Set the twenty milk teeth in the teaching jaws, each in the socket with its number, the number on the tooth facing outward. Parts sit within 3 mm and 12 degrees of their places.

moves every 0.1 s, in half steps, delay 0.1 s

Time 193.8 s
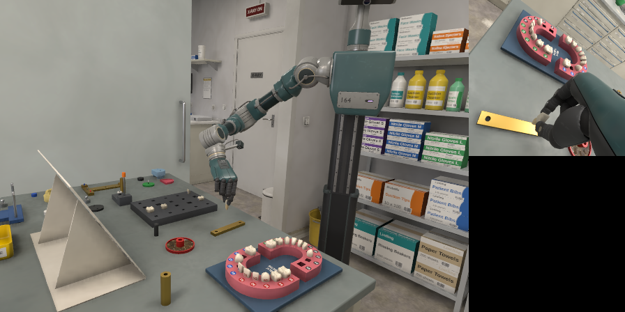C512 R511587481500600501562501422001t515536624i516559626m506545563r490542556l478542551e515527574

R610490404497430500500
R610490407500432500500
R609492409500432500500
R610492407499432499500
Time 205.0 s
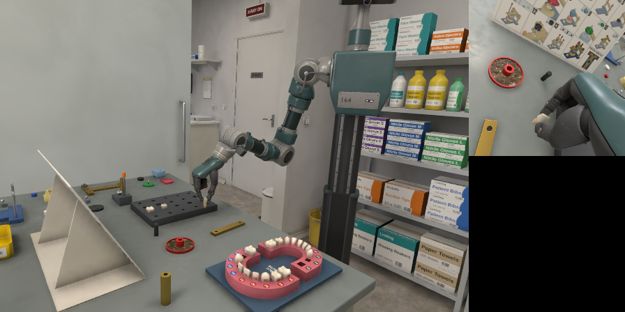C512 R488585477501600500407502462002t515534624i516558625m507545562r490543556l478542551e557558554

R551492373499514501500e473498416
R550494376500514500500e472492411
R552494374499516499500e472486406
R556494373499516499500e468478404
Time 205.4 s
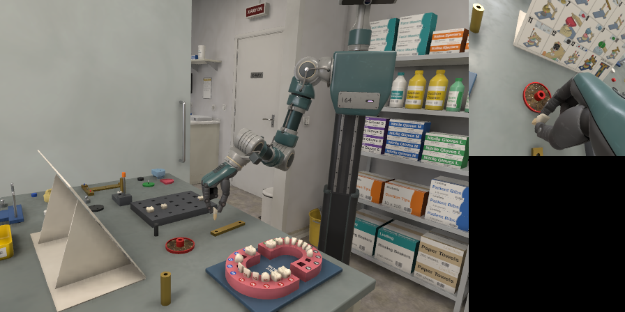C512 R497584454501600500404501471002t515534624i516558625m507545562r490543556l478542551e552557535

R556494373500516500500e466470400
R556496376500516500500e475462395
R556496381499516499500e476452396
R548502402499514499500e479452410
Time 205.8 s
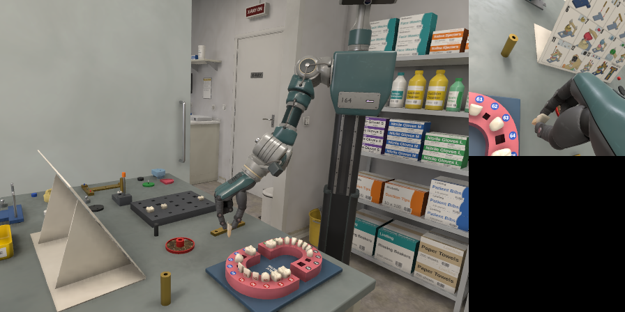C512 R508584428500600501402500482002t515534624i516558625m507545562r490543556l478542551e546549514

R535508429499512501500e482458432
R518518464e493478463
R509520489499502499500e500492486
R503516503
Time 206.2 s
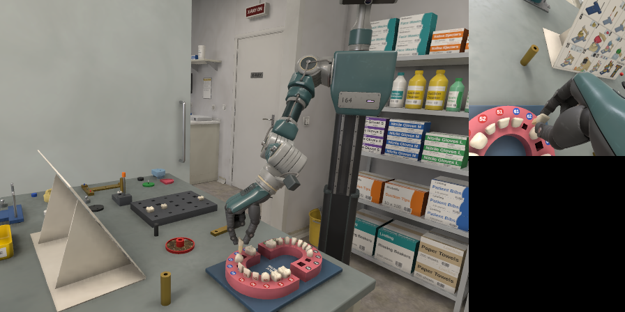C512 R512587418500600501401500488002t515534624i516558625m507545562r490543556l478542551e544544505

hold
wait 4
R503498503
hold
hold
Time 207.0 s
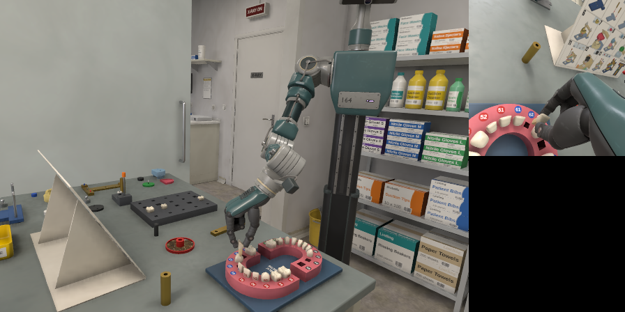C512 R512588418500600500401500488002t515534624i516558625m507545562r490543556l478542551e544544505

hold
R500508503
R498518504501500501500
R500528506
R501532501
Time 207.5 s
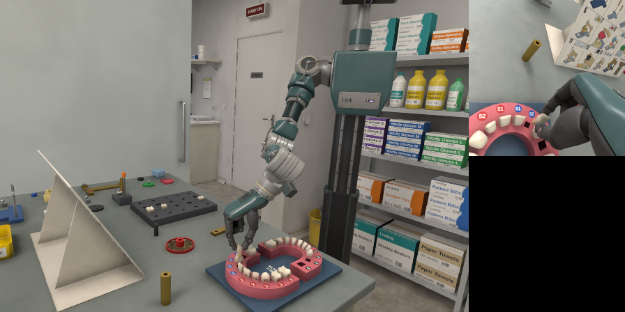C512 R511591419500600501401500488002t515534624i516558625m507545562r490543556l478542551e545544505

R503532500
R503528500
R504524502
R504520502500500500500
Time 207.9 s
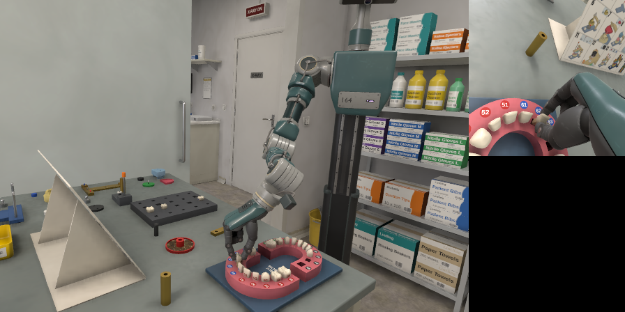C512 R512598419500600501401500488002t515534624i516558625m507545562r490543556l478542551e546545505

R504514502
R501506501
R501502501
hold
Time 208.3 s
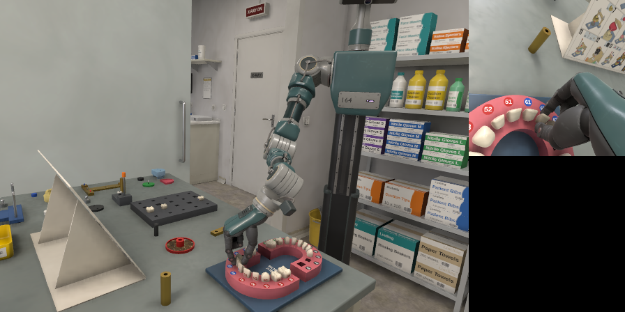C512 R512600419500600501401500488002t515534624i516558625m507545562r490543556l478542551e547545505

hold
hold
Rt501504499i501496499
R503496503t501500500i500499500
Rt500499500i500501500
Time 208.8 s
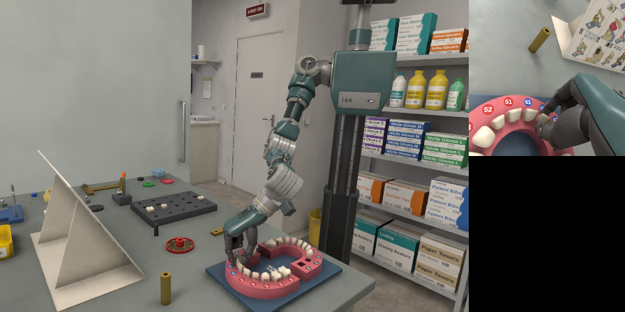C512 R512600419500600501401500488003t516534624i516558626m507545562r490543556l478542551e546545505

R501496501t500498500i500501500
R503496500t500498500i500502500
R503492500t499497500i499503500
R504478502t499492500i499509500m500499504r500498503l501498502
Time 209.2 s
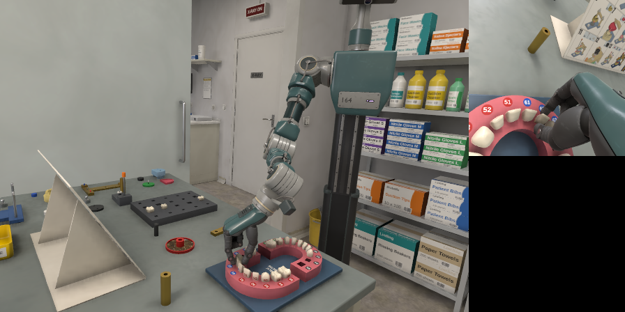C512 R512599419500600501401500488007t516531625i516560626m507545562r490543556l478542551e546545505

R500462506t499488500i499513500r500499503l500499503
R480440522500498500500t500491500m499499508r500498507l501498506
R456428544500494500500m499500503r500500504l500499504
R430434571500488500500m500500506r500499502e436502569
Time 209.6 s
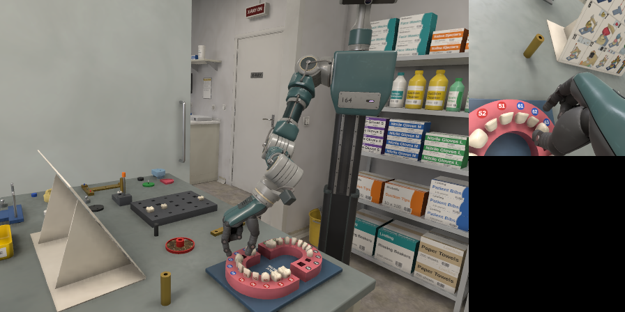C512 R507588423500600501401500486023t515521625i515573626m506544569r490541562l478540556e542545509

R414452589500482500500m500499504r500500502l500500502e428498590
R404468599500480500500e429494603
R405476600499480501500m500500502r500500502e435486606
R406482602500480503500r500500502l501500501
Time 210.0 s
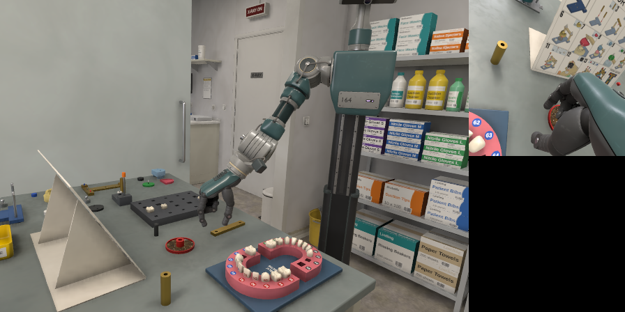C512 R487581442500600501404500474023t515520625i515573626m506543573r490541564l478540558e528544530

R406486602500480503500
R408492603500480500500m500500501l500500501
R409496605500478500500r500499501
R410502606500478500500
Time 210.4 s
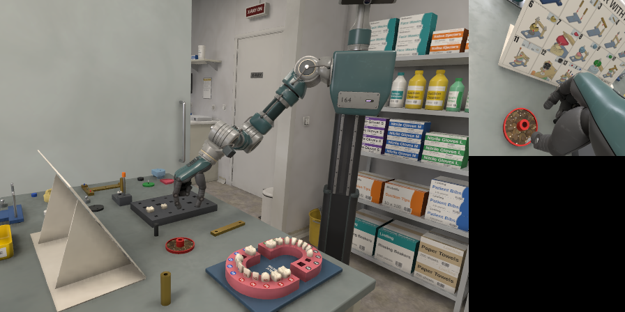C512 R470579461500600501408500461023t515520625i515573626m506543574r490541565l478540559e518538553

R412506608499480501500l501499501
R413514609499480501500e473444588
R415520608499480501500
R417528608500480500500
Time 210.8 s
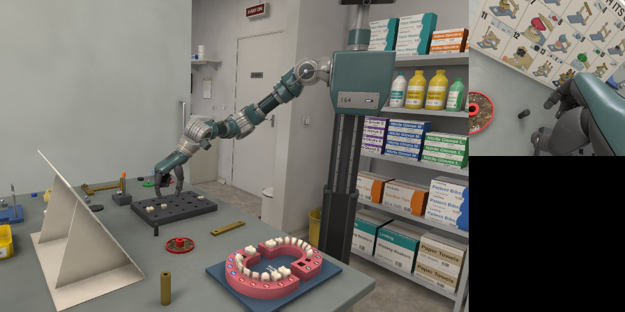C512 R449582487500600500416500446023t515520625i515573626m506543574r490540566l479539560e513526571

R423536602500482500500
R441544583499486501500
R461548558
R484544529
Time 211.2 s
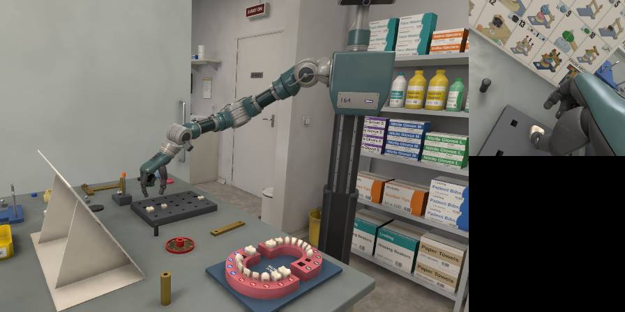C512 R435591505500600499421499438023t515520625i515573626m506543574r490540566l479539560e511521577

R498534510
R506518500
hold
hold
